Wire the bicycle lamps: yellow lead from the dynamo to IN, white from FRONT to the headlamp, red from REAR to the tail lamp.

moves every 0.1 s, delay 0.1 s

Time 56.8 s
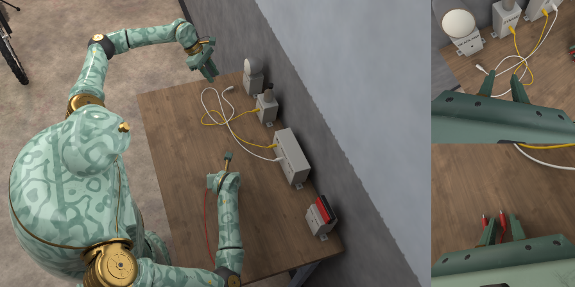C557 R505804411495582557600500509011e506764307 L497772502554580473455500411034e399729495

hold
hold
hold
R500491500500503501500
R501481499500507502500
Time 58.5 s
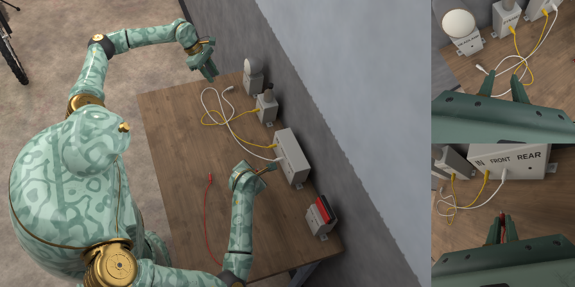C557 R537788406527576559559535427011e510759303 L497772502554580473455500411034e399728495

R532508498507523504500e502496503
R525509500506519503500e501498506
R517508502504513501500e500500506
R512507502503508500500e500500506
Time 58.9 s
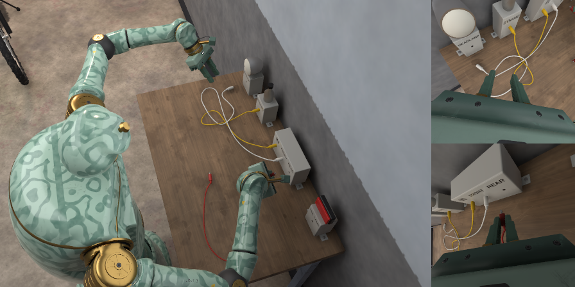C557 R550791405540573555532546417011e510758305 L497772502554580473455500411034e399728495

R506504501502504500500
hold
hold
hold
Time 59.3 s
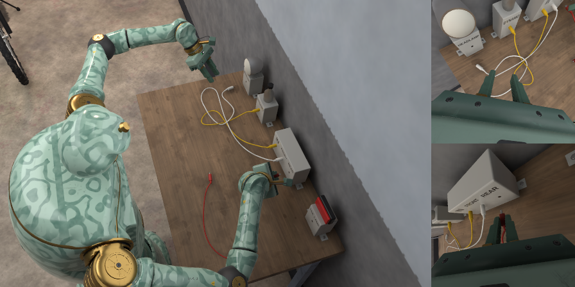C557 R552793406543571555528548416011e510758306 L497772502554580473455500411034e399728495

R500500500
R502500500
R504499501500501500500
R506499501
R506499501e503494503
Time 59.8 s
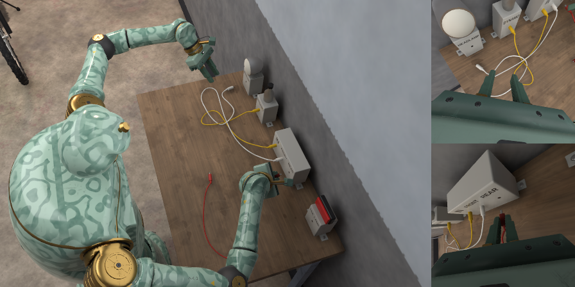C557 R553793406544572555527548416011e510758307 L497772502554580473455500411034e399728495

R505499501e504493502
R505499501
R505499501
R506499501
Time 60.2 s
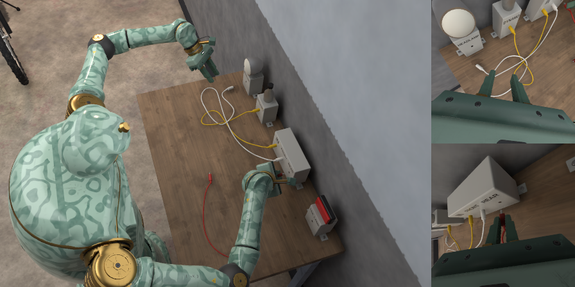C557 R556793407544572554527547416011e511756308 L497772502554580473455500411034e399729495

R506499501500501499500
R506500501e502495503
R505500501
R505499501
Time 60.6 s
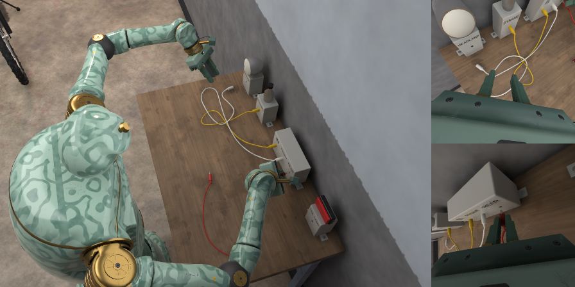C557 R558793408545571554526547416011e512755309 L497772502554580473455500411034e399728495

R505499501
R505499502
R506499501500500500500
R507499501
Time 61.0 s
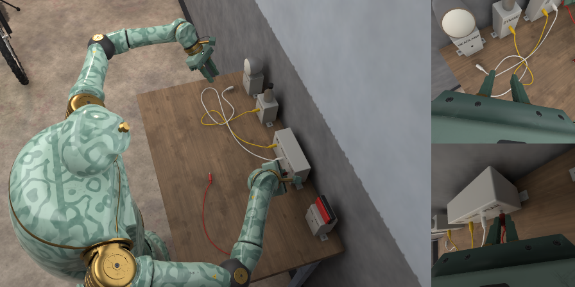C557 R560793408544572554526547416011e512754310 L497772502554580473455500411034e399728495

R508499502
R510499502
R511499502
R511499502
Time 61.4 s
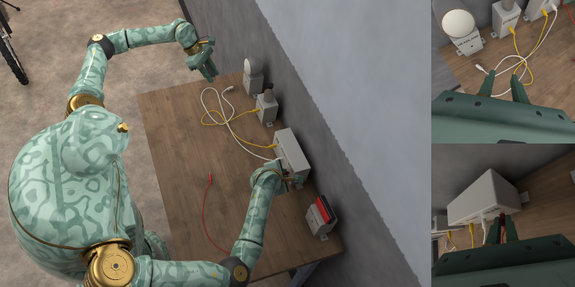C557 R562793409543572554526547416011e512753312 L497771502554580473455500411034e399728495

R501500500500500500500
R501499499500501499500
hold
hold
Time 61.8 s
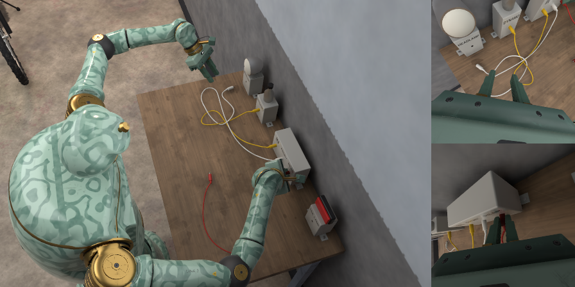C557 R562793409543572554526547416011e512753312 L498772502554580473455500411034e399728495

hold
hold
R500499499501500498500
R499499498
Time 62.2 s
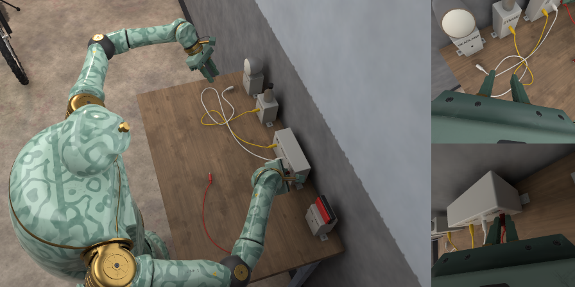C557 R562793409544572554526547416011e512754311 L497772502554580473455500411034e399728495

hold
hold
hold
R499499499
hold
hold
hold
R499499499
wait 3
R499499499500500500523 L503502502500495500500
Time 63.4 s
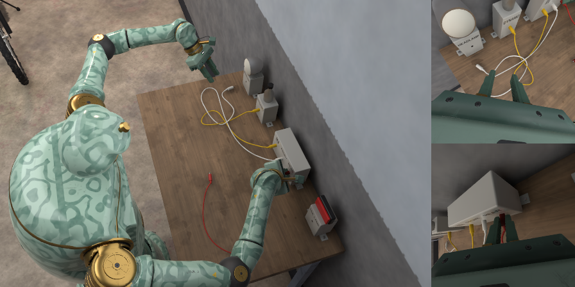C557 R562793409544571554527547416011e511754311 L498772502554580473455500411034e399728495

L507505505501489500500
L512509508501483501500
R500500500 L517512512501478501500
L520515514501473501500
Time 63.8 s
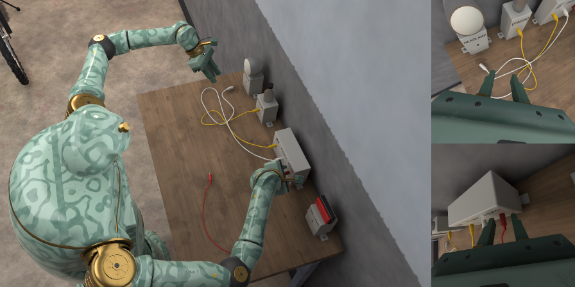C557 R561793409544571554527547416034e512754311 L501775505557581483471500404034e401730494

R499499499 L521517516501470501500
R495493494499497500500 L521518515501469501500
R490487489497493499500 L519519515501469502500
R486482482495487498500 L516521513501469502500
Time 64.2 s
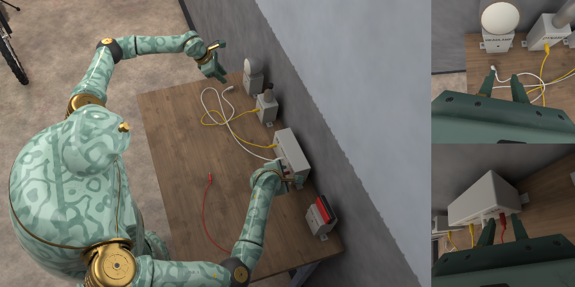C557 R560791407543572555529546416034e513753308 L510782511557582507513500401034e409734494

R484480475494482497500 L512524512501469501500
R484481471493477496500 L508524508500473500500
R485483468492474495500 L504522505500478500500
R486486468493473494500 L500518503501485501500
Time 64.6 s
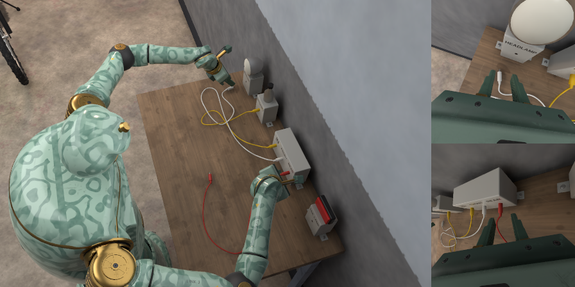C557 R554784397532575558553537424034e515746294 L514792516548583527550499414034e417739492

R487487468493472494500 L499512502501490501500
R487489467494472493500 L499506501
R488489467495472492500
R488489468495472492500 L499500499500500500500
